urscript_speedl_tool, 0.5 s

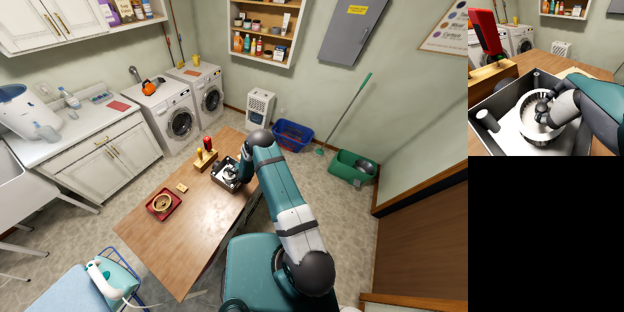R -24 879 576, -55 82 16, 38 7 92, 12, tips 14 28 124, 16 65 125, 7 45 63. Base. Camera 955, 0 78 63, 100 0 0

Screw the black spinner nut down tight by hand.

speedl(in_tool([-0.001, 0.000, -0.003, -0.07, 0.20, 0.11]), a=5)
rq_move(255)
set_thumb([-0.001, -0.022, 0.006])
set_index([-0.003, 0.021, 0.006])
set_middle([0.000, 0.000, 0.000])
set_base([0.000, 0.000, 0.000])
